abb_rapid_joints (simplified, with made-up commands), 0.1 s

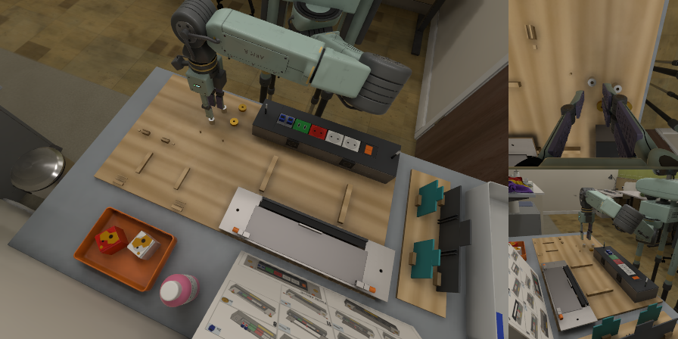R joints -30 112 69 122 60 95 1, 513 -220 86, 0 1 -100, -99 15 1, 30. Torso joints 600. Base. Camera 920 -17 624, -42 -7 -90, -24 97 4
MoveAbsJ [-30.1,112.4,69.4,121.8,59.9,94.9,1.4], v10, fine, tool0;
g_MoveTo 30.3;
Set_torso [600.2];
Set_base [0.0,0.0,0.0];

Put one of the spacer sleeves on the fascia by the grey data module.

MoveAbsJ [-28.5,112.0,71.6,122.0,61.8,93.0,0.5], v150, fine, tool0;
